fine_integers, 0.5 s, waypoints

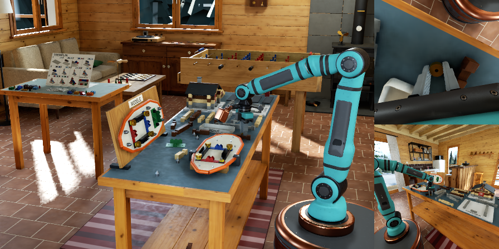R 408 -311 16, 0 0 -100, -24 97 0, 25. Base. Camera 965 1904 735, -11 -95 -28, -99 12 0
40814,-31129,1626,3837,-31172,67,2534,0,0,0

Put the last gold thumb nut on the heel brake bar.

41187,-30294,7224,6081,-30796,53,18,-4,-12,-1
